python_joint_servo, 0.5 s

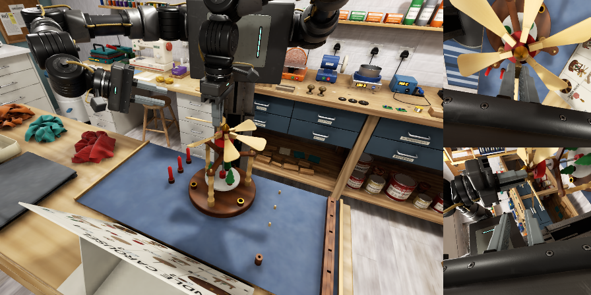R joints 92 56 -96 104 -30 58 -33, 459 -174 345, -33 90 -30, 16 -26 -95, 24. L joints 117 -4 -105 100 -69 23 91, 445 -26 280, 1 0 -100, 97 -25 1, 9. Torso joints 832. Camera 990 40 587, -80 -8 -59, -12 99 3
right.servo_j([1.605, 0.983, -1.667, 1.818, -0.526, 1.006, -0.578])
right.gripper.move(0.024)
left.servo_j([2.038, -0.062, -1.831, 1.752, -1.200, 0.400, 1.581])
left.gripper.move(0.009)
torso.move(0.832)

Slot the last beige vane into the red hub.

left.servo_j([2.015, -0.071, -1.846, 1.748, -1.197, 0.383, 1.580])
left.gripper.move(0.000)
